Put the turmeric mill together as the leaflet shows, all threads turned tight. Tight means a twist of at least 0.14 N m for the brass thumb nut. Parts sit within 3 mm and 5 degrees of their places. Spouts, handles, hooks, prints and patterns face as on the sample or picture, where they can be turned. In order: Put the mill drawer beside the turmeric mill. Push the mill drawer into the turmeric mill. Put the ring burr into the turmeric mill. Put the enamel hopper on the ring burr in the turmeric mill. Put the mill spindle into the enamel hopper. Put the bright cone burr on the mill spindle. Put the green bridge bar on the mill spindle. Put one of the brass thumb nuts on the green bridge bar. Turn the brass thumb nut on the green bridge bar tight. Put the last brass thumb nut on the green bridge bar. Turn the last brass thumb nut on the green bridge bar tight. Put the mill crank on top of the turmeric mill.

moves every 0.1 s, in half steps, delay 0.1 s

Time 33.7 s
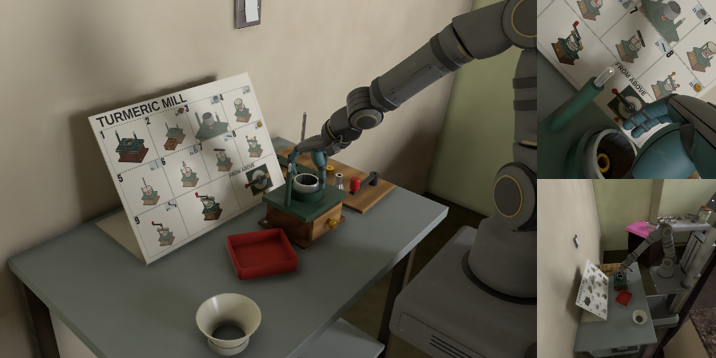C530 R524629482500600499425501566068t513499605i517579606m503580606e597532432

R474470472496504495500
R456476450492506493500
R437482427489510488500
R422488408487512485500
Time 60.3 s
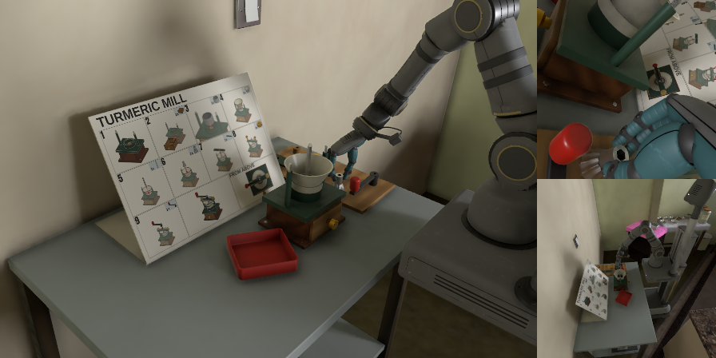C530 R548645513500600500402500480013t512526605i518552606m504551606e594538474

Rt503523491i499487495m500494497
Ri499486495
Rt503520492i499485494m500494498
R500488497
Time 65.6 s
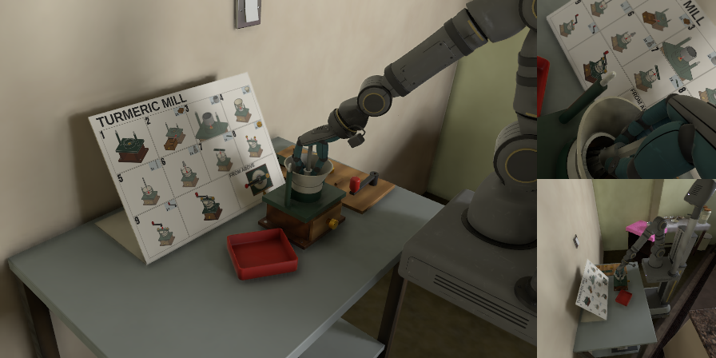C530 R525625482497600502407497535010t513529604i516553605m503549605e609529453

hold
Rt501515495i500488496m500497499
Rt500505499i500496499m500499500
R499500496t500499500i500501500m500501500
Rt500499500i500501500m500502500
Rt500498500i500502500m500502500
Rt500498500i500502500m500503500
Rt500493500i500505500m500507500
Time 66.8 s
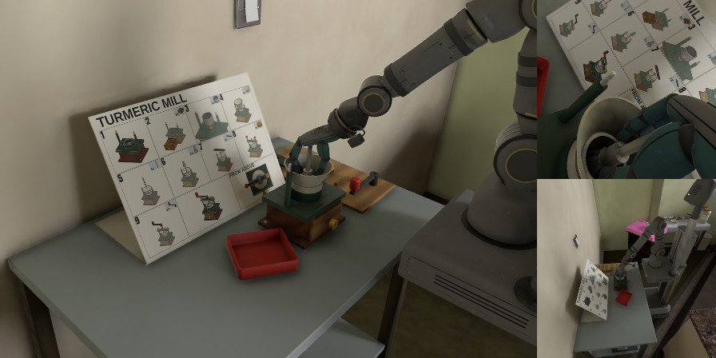C530 R525625482497600502407497535031t513518605i517562605m503561605e609529453

R499488496
R499468496
R499442496
R499416496
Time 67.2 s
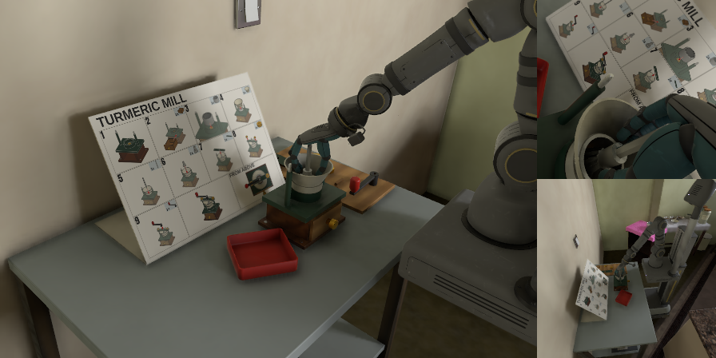C530 R525623482497600502407497535033t513517605i518562605m503562605e611529452

R499408496500498500500
R499416496
R500438500500496500500
R499460508500494500500
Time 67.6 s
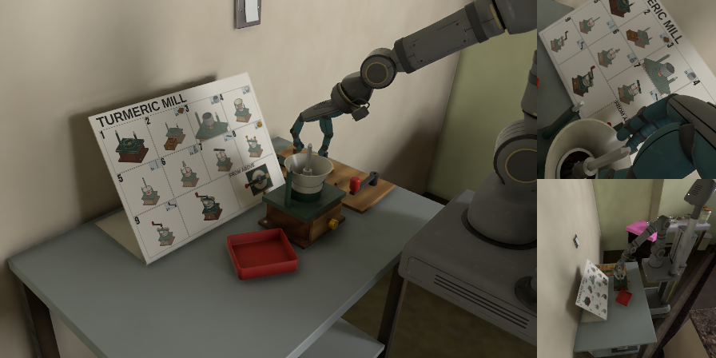C530 R525610482497600502406497535033t513517605i518562605m503562605e617528449

R498484524500486500500
R494504546500474497500
R493522565500464497500
R491532576502458499500
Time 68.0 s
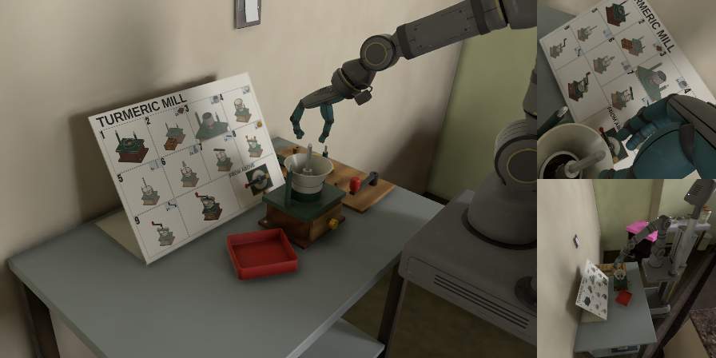C530 R525606487498600501403498526033t513517605i518562605m503562605e615528451

R492540580500454500500t500498500i500501500m500502501
R493544582501452502500
R492548580501450502500
R494552579501450502500i500501500
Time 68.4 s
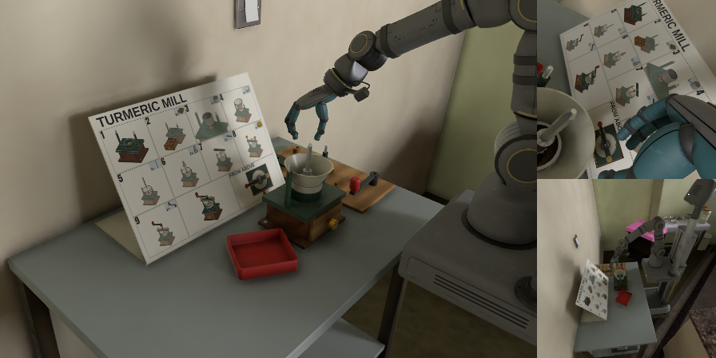C530 R523613500499600500400499501035t513515605i518563606m503563606e602531459

R495554578501450502500
R497556577501450502500
R499556576501450502500
R499556576502452499500
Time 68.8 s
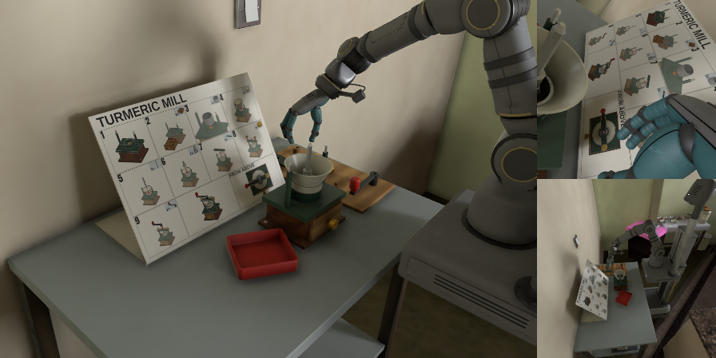C530 R523621512499600500403499476036t513515605i518564606m503564606e593536468

R500556577502452499500
R500556577502452499500
R501556576502452499500
R500556574502452499500
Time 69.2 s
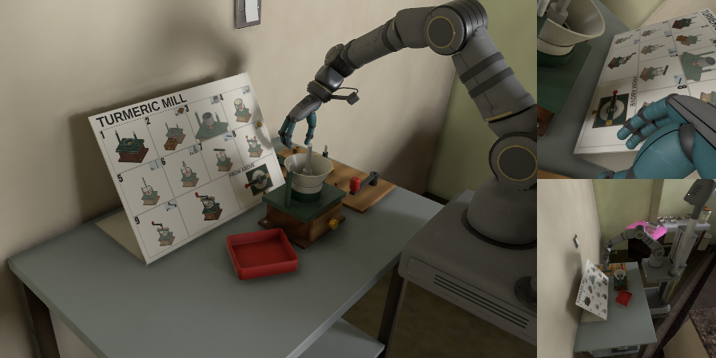C530 R522631526499600500415499448036t513515605i518564606m503564606e583553486

R501556566502454499500
R501554552502460499500
R500542534501470502500
R500526517
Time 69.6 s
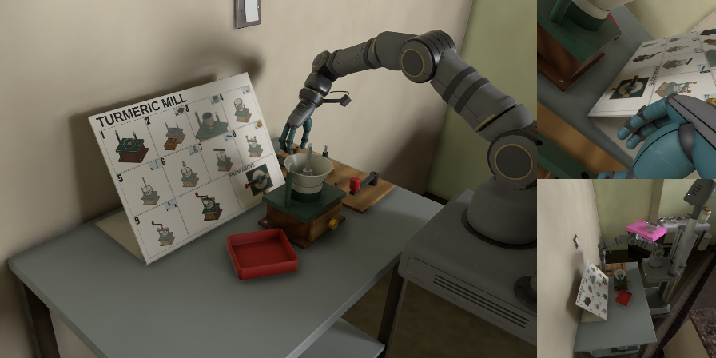C530 R522640537500600500431500428036t513515605i518564606m503564606e579570496

hold
hold
hold
hold
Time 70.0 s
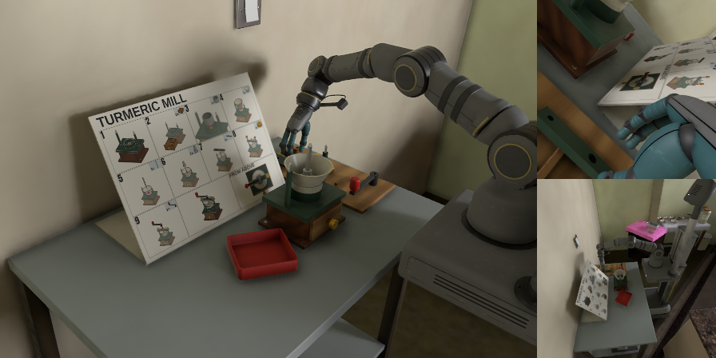C530 R522643539499600500434500425036t513515605i518564606m503564606e579574498

hold
hold
R502498496
R502496496
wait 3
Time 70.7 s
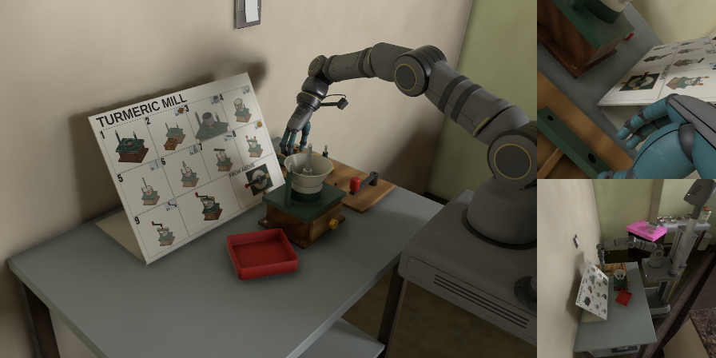C530 R522642539499600500434500425036t513515605i518564606m503564606e579573497

R504516495
R505532494502500499500
R506546491
R504548492t500504500i500497500m500496500
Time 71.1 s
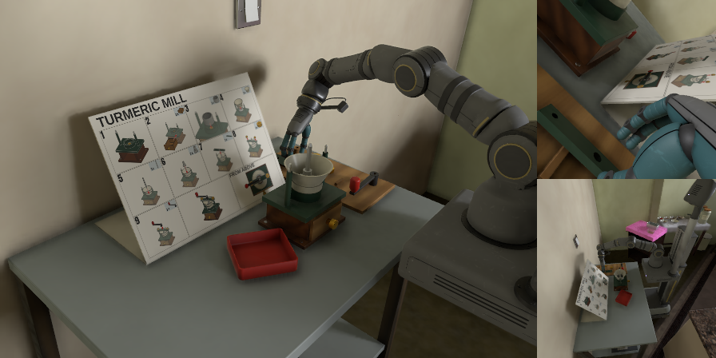C530 R523646539500600500434500425036t513515605i518564606m503564606e579574498

R502544493t500506500i500494500m500494500
R502538496m500494500
R502526496t500505500i500494500m500494500
Rt500505500i500494500m500494500
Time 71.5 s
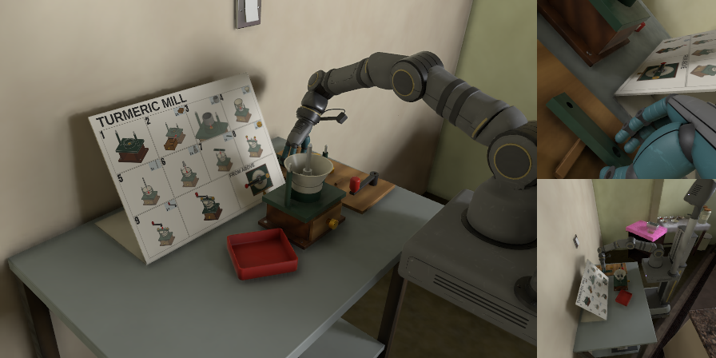C530 R523653538500600500434500425024t513521605i518558606m503557606e578577498

Rt500505500i500494500m500499500
Rt500503499i500497499m500498499
Rt501509497i500494498m501496498
Rt501515495i500490496m501494497
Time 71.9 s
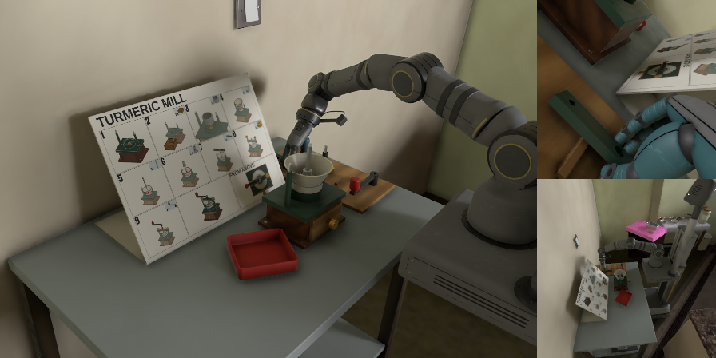C530 R523653538500600500434500425021t513522605i518556606m503556606e578577498

R503502498500498497500t501516495i500489497
Ri499489497m500493498
hold
R500498497500500500500i499492498m500497500
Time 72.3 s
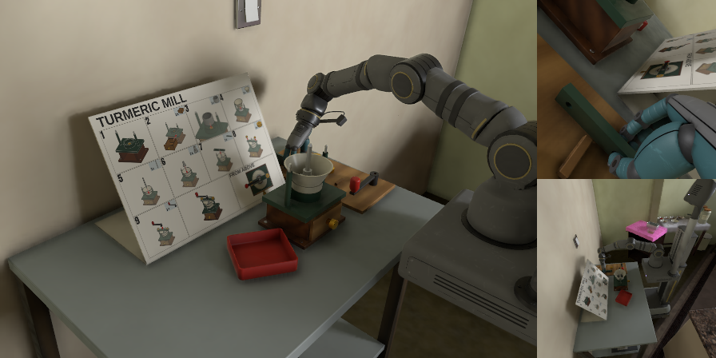C530 R523654538501600500435501424004t513533601i517550604m504550604e578578498

Ri500492497
R500488497500504500500t500506498i500492497m500496499
R501468494502510499500t500503500i500495499m500498500e498470487
R499444488502522499500e501440474
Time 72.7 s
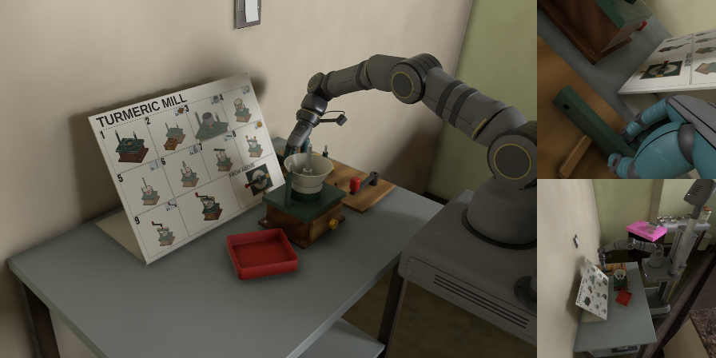C530 R523652538501600500433501426002t513533602i517546603m504549604e578576498

R501428477502534499500t500504499m500497499e504414462
R499418468502542499500t500506498i500497499
R500416460502546499500t500508497m500496498
R500418453500548497500i500496498m500496498
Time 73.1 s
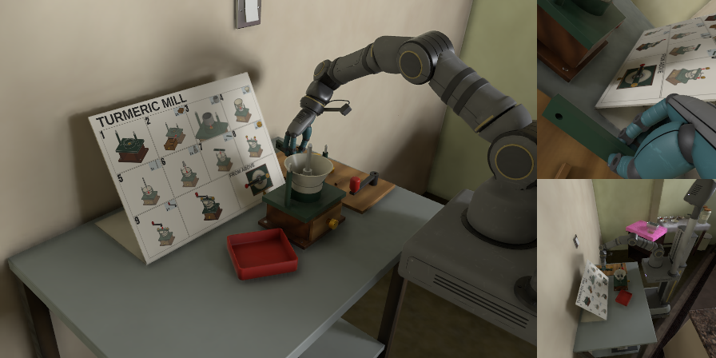C530 R523642535501600501421502439001t513533602i517546604m504549605e579565493

R499422448500548497500t500509497i500495498m500494498
R498424447500550497500
R497426445500548497500
R497426442500548497500i500494498m501494497
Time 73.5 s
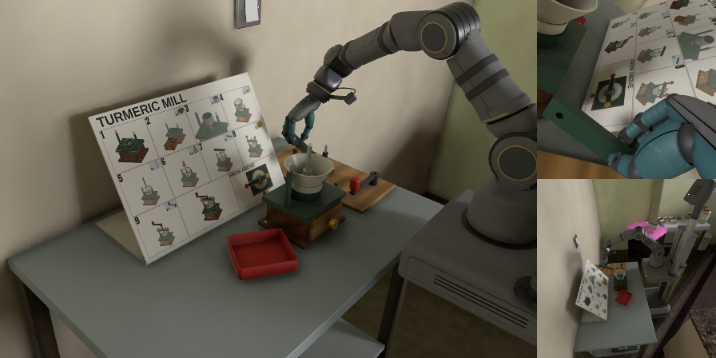C530 R523629527503600501407503463000t514534602i517546604m503549605e583549482

R497428438500548497500m501493497
R497432435500548497500
R496434434499548496500
R497438432499550496500
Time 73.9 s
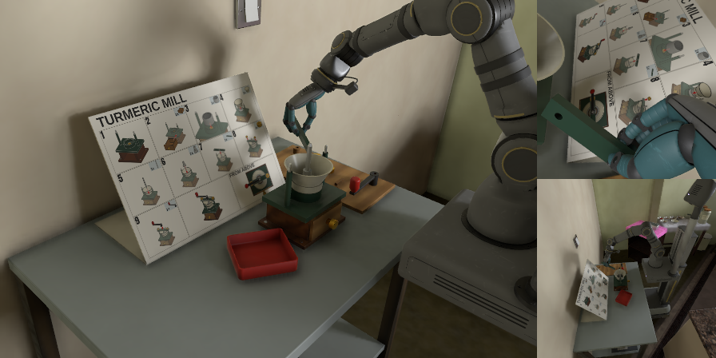C530 R522618518505600500401505489000t514534602i518545604m504548605e590538469

R499442428499550496500
R501448424500550497500
R501454420500548497500
R503460416499548498500
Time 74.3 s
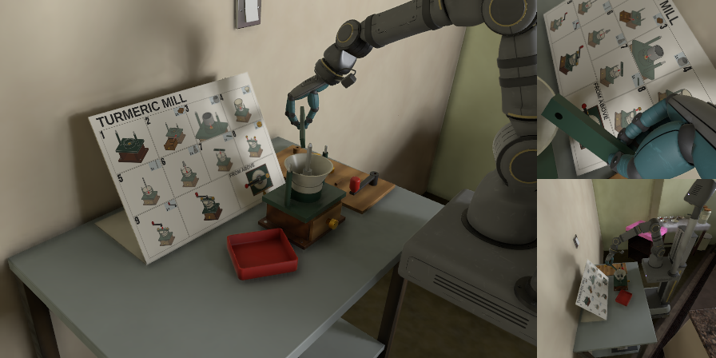C530 R522608505507600498402508520000t514534603i518545604m504548605e602531457

R504464415498550497500
R506470414498550497500
R508474412498550497500
R508480417499548498500
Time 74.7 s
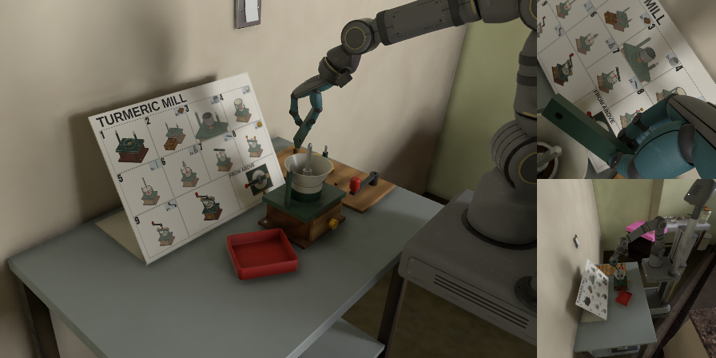C530 R523603491508600495412510546000t514534603i518545604m504548605e612529453

R508490427499544498500
R507496445500534500500
R503500468t498509497i499495499m500493496
hold
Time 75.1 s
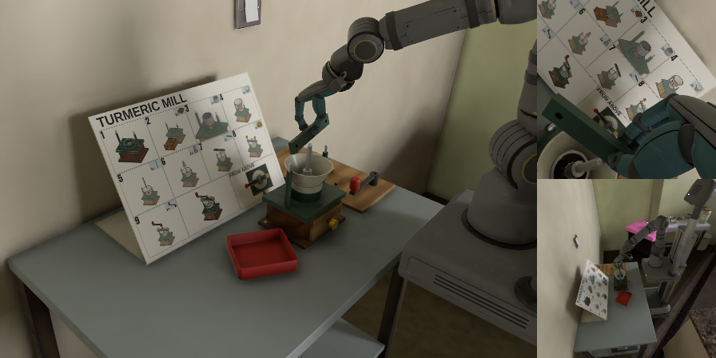C530 R524602482508599493422510562000t514534603i518545604m504548605e615528452

hold
Rt499510496i500494497m500492496
hold
hold
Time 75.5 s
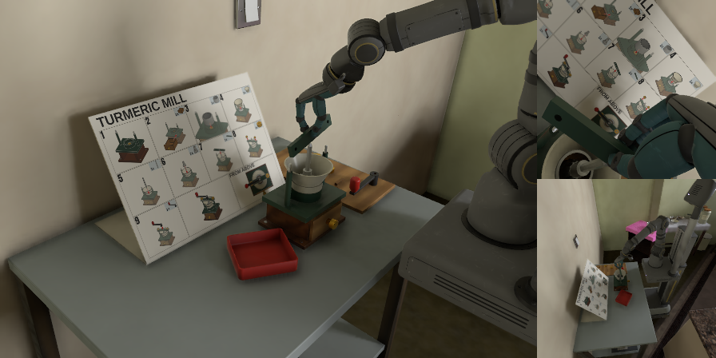C530 R524602481507599493423510563000t513534603i517545604m504548604e615528451

hold
R502500476
R503504453
R504514420
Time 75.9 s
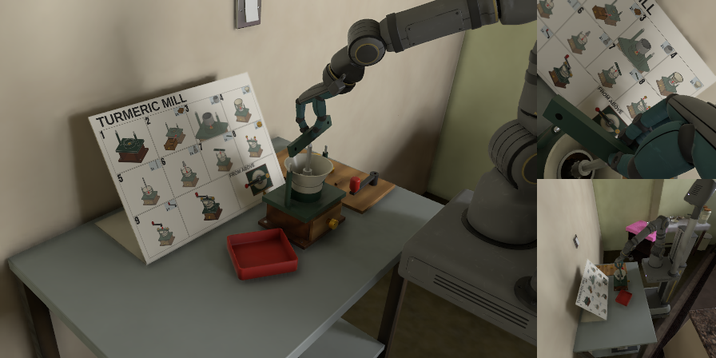C530 R524603478507599493423510563000t513534603i517545604m504548604e616528451

R503526399
R503540383500502503500
R502552377500502507500
R501564380502504513500
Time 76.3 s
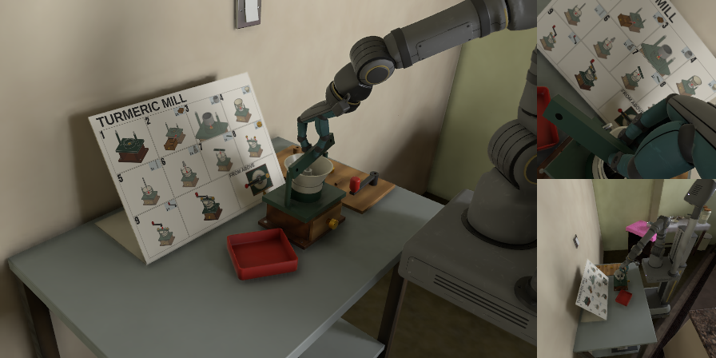C530 R525607464507600493424510564000t513534603i517545604m504548604e616528450

R498574382503506518500
R495584389501508522500
R491590393502508523500
R487596398502508526500
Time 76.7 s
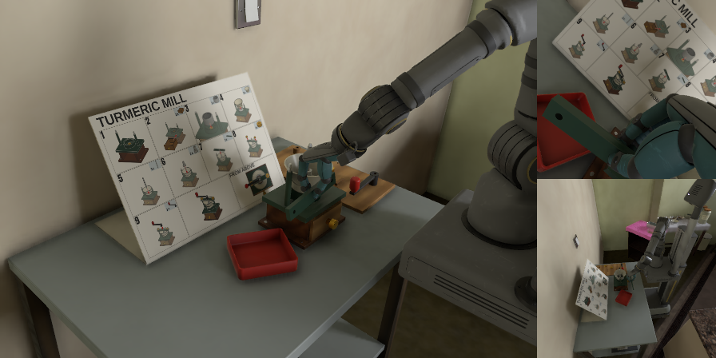C530 R524620445497600495425501566000t513534603i517545604m504548604e611529448

R485598402502508526500t498509497i500495499m500491496
R483602406502506523500e401540436
R482602414501506519500
R484598427501504514500
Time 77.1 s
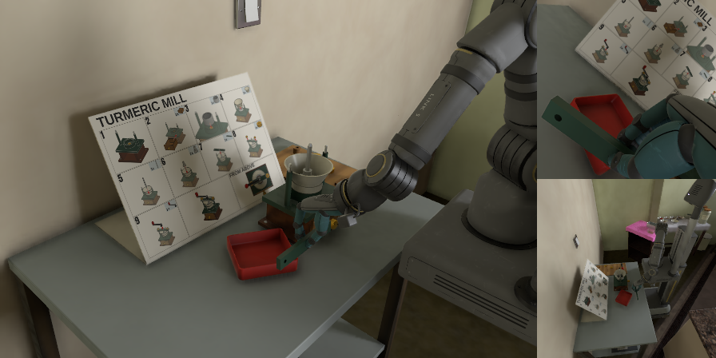C530 R521636430484599497428491569000t513534603i518545605m504547605e596533441

R488588447
R492568469
R495550484
R498536494
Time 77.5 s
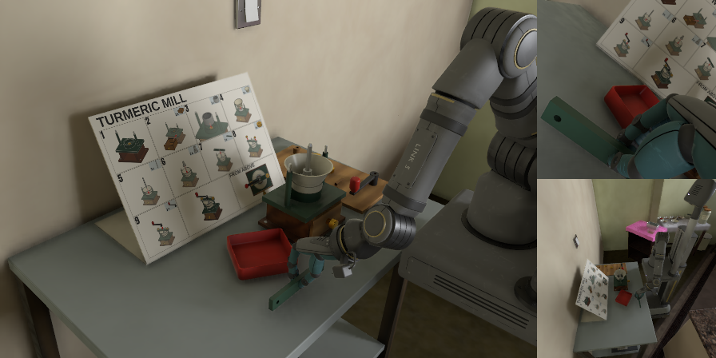C530 R519650422479598497430487570000t513534603i518545605m504547605e584541431

R500528497t499508497i500496498m500494496
R500518497t500503499i500499499m500498499
Rt500499500i500501500m500501500
Rt500498500i500501500m500501500
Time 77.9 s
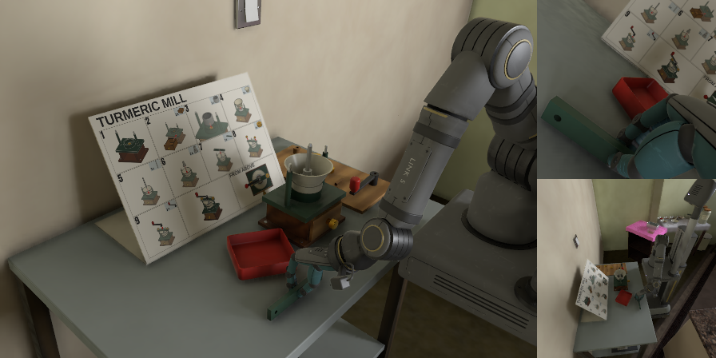C530 R519655421479598497430487570001t514533603i518546605m504548605e580545428

Rt500497500i500502500m500502500
Rt500498500i500502500m500502500
Rt499495500i500506500m500504500
Rt499494501i500506500m500504500
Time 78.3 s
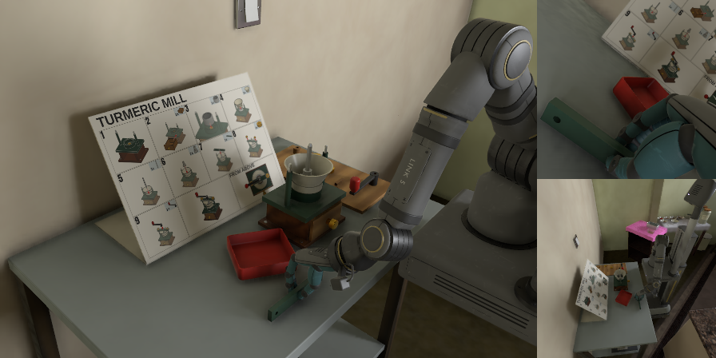C530 R519655421479598497430487570008t513529603i518549605m504551605e580545428

hold
hold
Rm499501500
hold
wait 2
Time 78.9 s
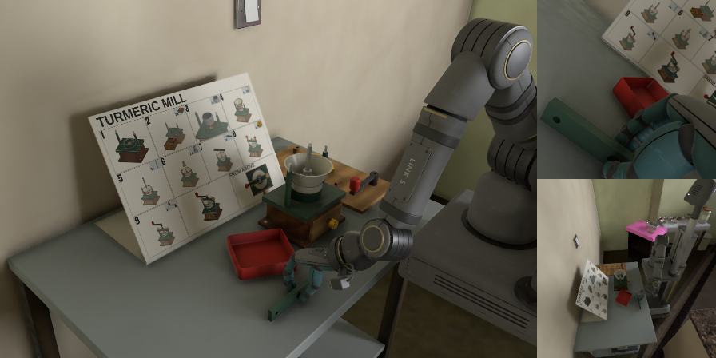C530 R519655421479598497430487570017t513524604i518554605m503554605e580545428

R499502498
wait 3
R505496496507498492500
R508494494513494488500
R512494493519494481500
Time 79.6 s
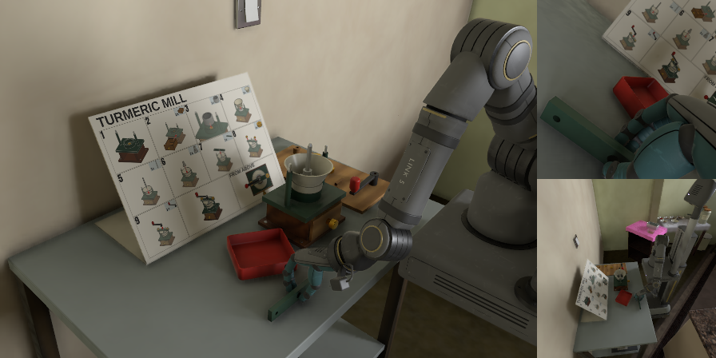C530 R519654421482598500429487569017t513524604i518554605m503554605e580545428

R514496495519494481500
R512496493514496485500
R510496493
R508498491
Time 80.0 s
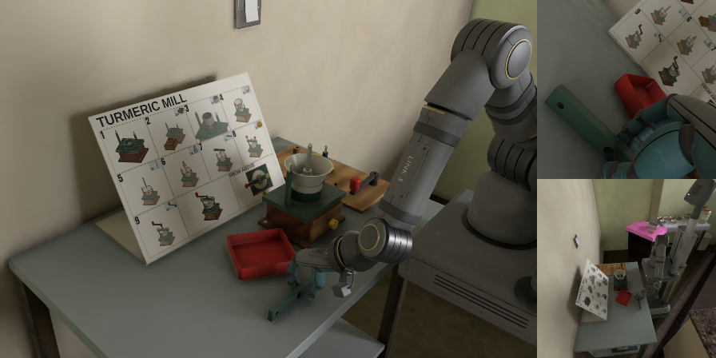C530 R521654421490599507426488566017t513524604i518554605m503554605e580544428

R507498492t500497500i500503500m500503500
R505504494t500491500i500509500m500509500
R502506496t500491500i500509500
R502510496
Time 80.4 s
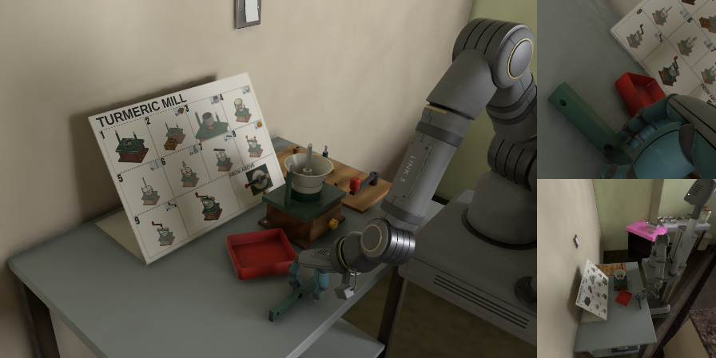C530 R522654420491599508426488566031t513518604i518561605m503561605e580545428

R499510496
R498510491496500495500
R496506488493500490500
R495504486489500486500
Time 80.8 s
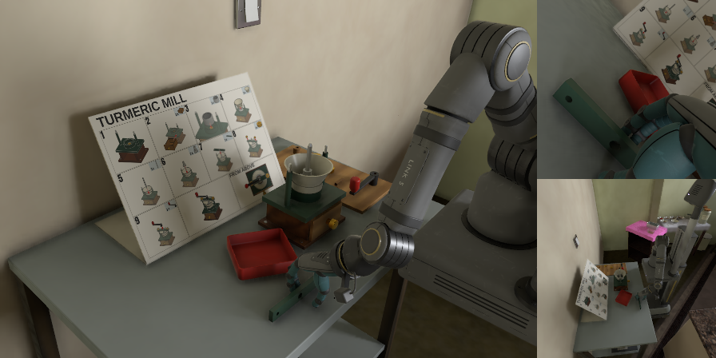C530 R522655420493600506426491566035t512516604i518563605m503563605e579545428

R494504485487500485500
hold
R497502492494500495500
hold
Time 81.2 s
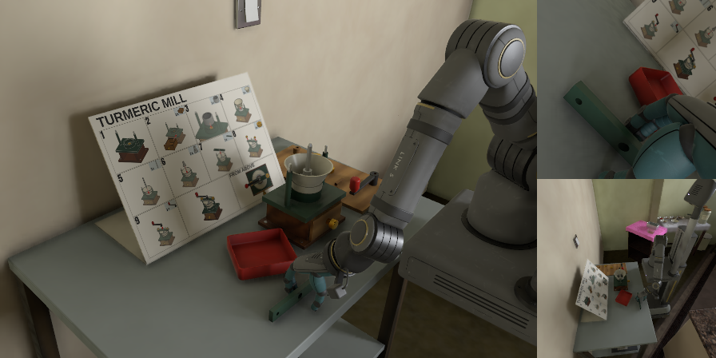C530 R521656418499600500425499566036t512515604i518564605m503564605e579545430

hold
hold
R500492497500498500500
R500486497
R500482497m501500500
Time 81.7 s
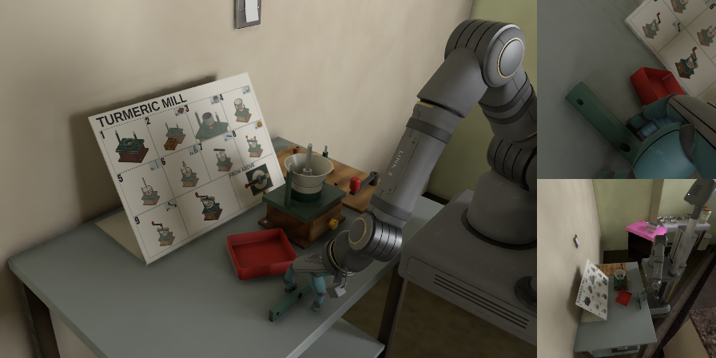C530 R521655418500600500425500566036t512515604i518564605m503564605e579544431

R502482496
R505486494502500499500
R507490490
R509492488m499500500
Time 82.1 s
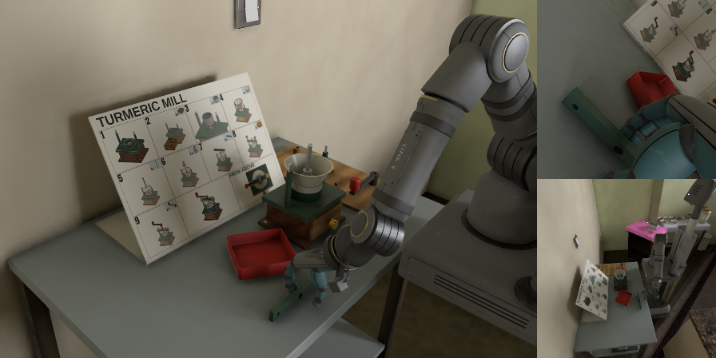C530 R522652417500600500425500566036t512515604i518564605m504564605e581543431

R511494487
R512494489
R512496489
hold
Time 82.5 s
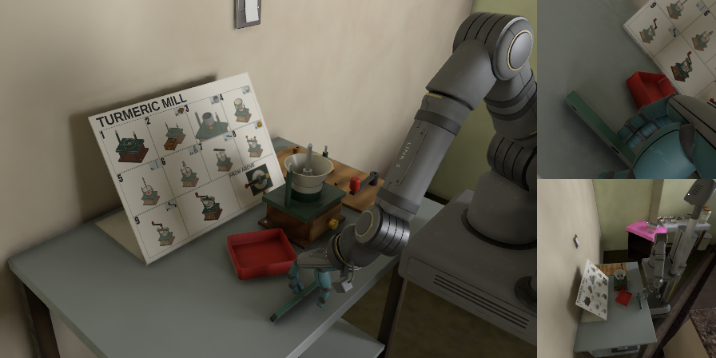C530 R523651416500600500425500566036t512515604i518564605m503564605e581543431

hold
hold
hold
R491506504
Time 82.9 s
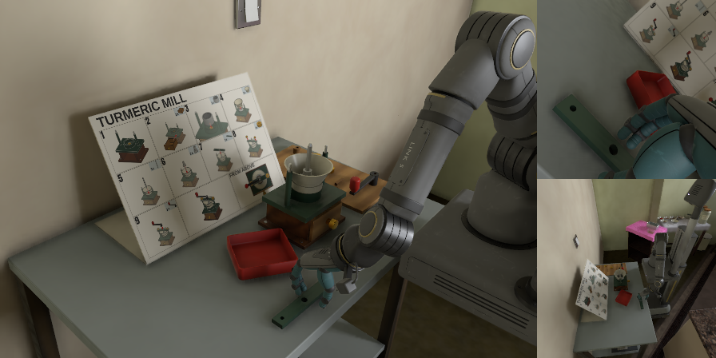C530 R524651415500600500425500566036t512515604i518564605m503564605e582542431

R484514512t500503500i500498500m500497500
R482524513t500505500i500496500m500495500
R489530508
R494524502t500504500i500496500m500495500
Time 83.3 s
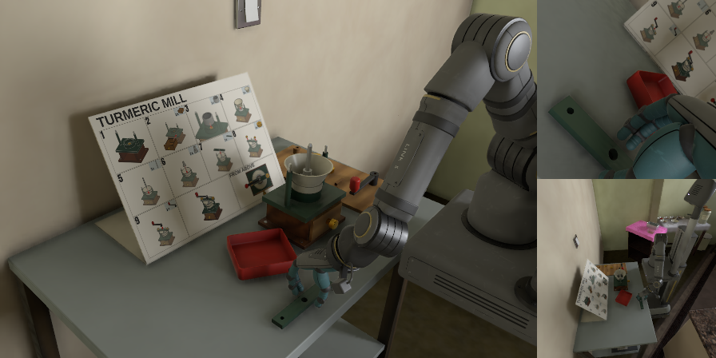C530 R522653417500600500425500566030t513518604i518561605m503560605e580544431

Rt500504500i500496500m500495500
Rt500504500m500495500
Rt500504500i500496500m501500500
Rt500499500i500496500
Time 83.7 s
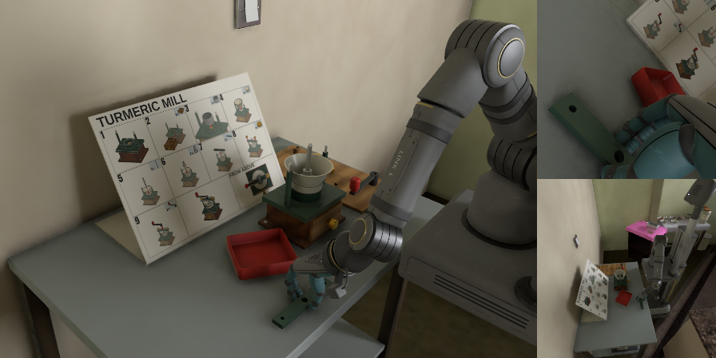C530 R522656417500600500425500566022t513522605i518557605m503556605e579545430

Rt500499500i500498501m500502500
Rt500506498i500498499m500496499
Rt501513497i500495498m500494499
Rt502518495i499491497m500493498
